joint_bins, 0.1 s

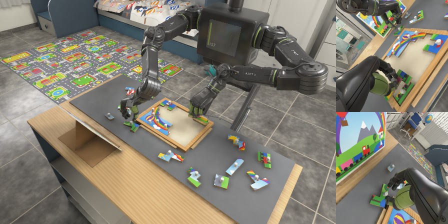R joints 88 2 -106 46 -110 100 -52, 607 -132 61, 0 0 -100, 11 -99 0, 22, tips 15 28 124, 24 66 125, 6 65 126, -10 40 66, -21 39 59. L joints 92 43 -109 130 42 -63 77, 409 86 74, 0 0 -100, -91 40 -1, 6, tips 16 -35 124, 24 -56 125, 7 -56 125, -10 -40 64, -22 -39 58. Torso joints 303. Base. Camera 1093 455 732, -60 -47 -65, -63 78 3

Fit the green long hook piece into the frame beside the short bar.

128 128 128 128 128 128 128 59 128 128 128 128 128 128 128 128 128 128 128 128 128 128 128 128 127 128 128 127 128 127 9 128 128 128 128 128 128 128 128 128 128 128 128 128 128 128 128 128 128 128
